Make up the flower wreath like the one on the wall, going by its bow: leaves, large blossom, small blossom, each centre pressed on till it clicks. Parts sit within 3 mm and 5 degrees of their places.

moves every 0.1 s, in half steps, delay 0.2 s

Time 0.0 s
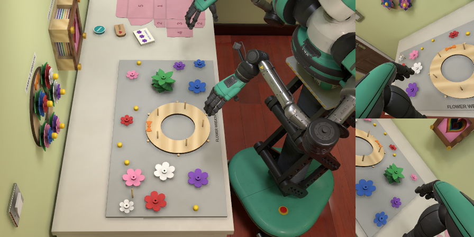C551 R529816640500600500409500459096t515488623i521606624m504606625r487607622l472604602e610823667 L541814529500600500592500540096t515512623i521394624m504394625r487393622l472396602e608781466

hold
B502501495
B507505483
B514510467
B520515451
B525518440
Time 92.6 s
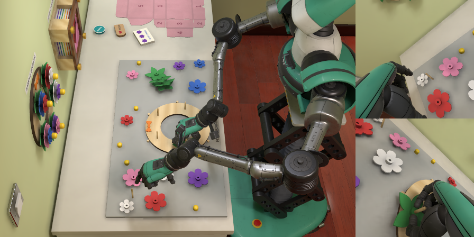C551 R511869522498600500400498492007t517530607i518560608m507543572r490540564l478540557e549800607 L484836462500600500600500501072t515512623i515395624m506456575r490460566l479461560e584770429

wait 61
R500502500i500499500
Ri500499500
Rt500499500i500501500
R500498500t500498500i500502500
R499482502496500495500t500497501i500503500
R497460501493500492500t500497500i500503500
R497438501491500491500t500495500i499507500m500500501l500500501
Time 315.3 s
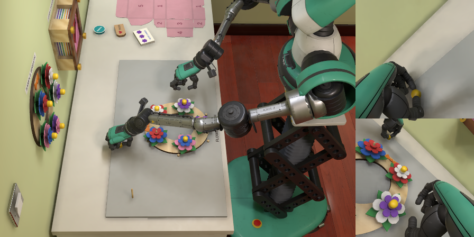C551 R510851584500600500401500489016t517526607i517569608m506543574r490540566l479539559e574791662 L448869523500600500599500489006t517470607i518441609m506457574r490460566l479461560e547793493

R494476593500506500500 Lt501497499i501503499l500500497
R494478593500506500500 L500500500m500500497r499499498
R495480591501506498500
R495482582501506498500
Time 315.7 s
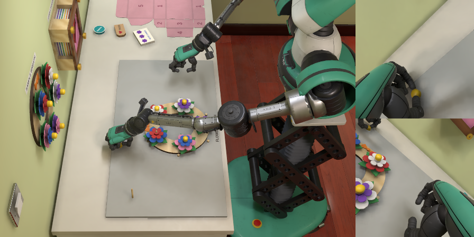C551 R509846604500600500400500494016t517525606i517569608m506543574r490540566l479539559e586782671 L448869523500600500599500489006t518469607i518440608m506457571r490460563l479461557e547793494

R496488569500506500500
R496496553
R496500537502502501500 L500500500
R496500519502502501500 L502492501
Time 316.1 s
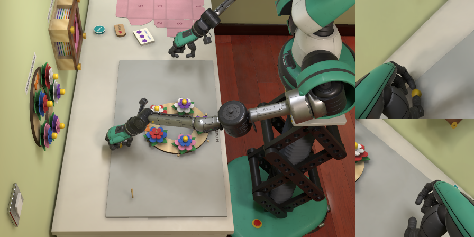C551 R509844619500600500400500498016t517525606i517569608m506543574r490540566l479539559e595776676 L448869523500600500599500489006t518469607i519440609m506457569r490459562l479461556e547793494

L505480503
R500500500 L520466505e500484434
L539458508
L562456512
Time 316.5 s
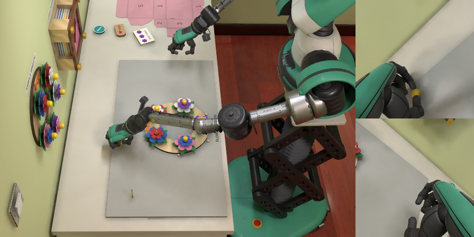C551 R508844621500600500400500499016t517525606i517569608m506543574r490540566l479539559e596775676 L449865524500600500599500489006t518469607i519440609m506457569r490459562l479461556e547792486

L577454518
L591458521
L595462523e524484433
L587474521
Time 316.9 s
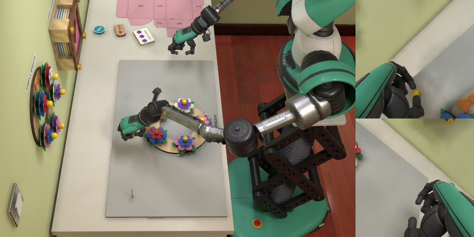C551 R508844621500600500400500499016t517525606i517569608m506543574r490540566l479539560e596775676 L465856527499600500599501489006t518469607i519440609m506457569r490459562l479461556e551789468

L574486519
L555502512
L535512508
L518510505
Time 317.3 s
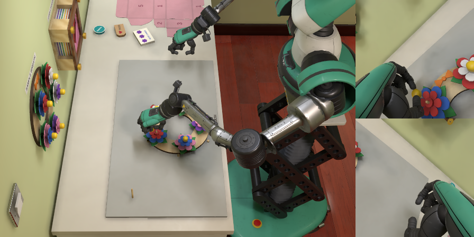C551 R508844621500600500400500499016t517525606i517569608m506543574r490540566l479539559e596775676 L481853530499600500599501489006t518469607i519440609m506457569r490459562l479461556e555788459

hold
L500500500
hold
hold
